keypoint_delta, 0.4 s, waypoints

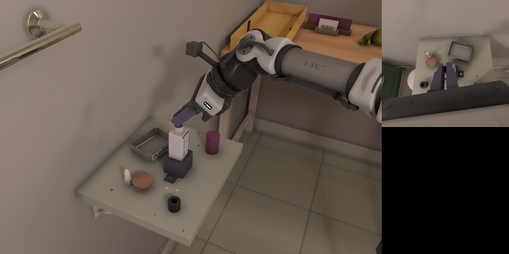R -16 415 588, -63 76 17, 23 -2 97, 6. Camera 571, 1 60 80, 100 -2 0

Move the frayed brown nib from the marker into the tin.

R502477494502500504498501492
